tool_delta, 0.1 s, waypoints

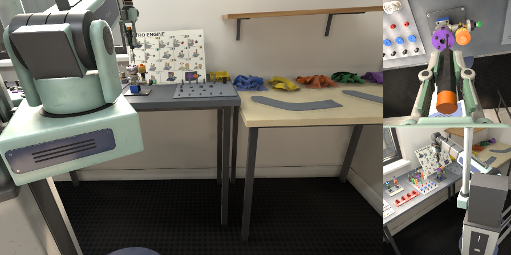R -276 75 1066, 0 100 0, 99 0 -16, 17. Base. Camera 1161, -2 44 90, 100 5 0

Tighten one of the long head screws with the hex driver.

R500500505500500506483 B500500500
